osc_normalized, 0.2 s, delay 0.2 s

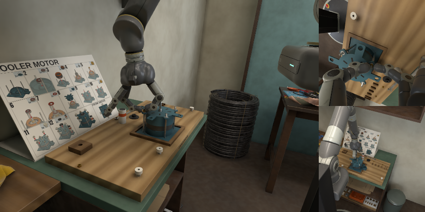R 558 2 116, -15 -12 -98, 97 19 -17, 8, tips 0 -16 158, 30 124 158, 0 15 160, -30 124 158. Camera 305 635 379, 28 -90 -34, -95 -32 6

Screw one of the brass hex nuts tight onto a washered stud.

[-0.004, 0.000, 0.000, 0.103, 0.084, 0.654, 0.90, 0.000, 0.000, 0.000, 0.000, 0.000, 0.000, 0.000, 0.000, 0.000, 0.000, 0.000, 0.000]
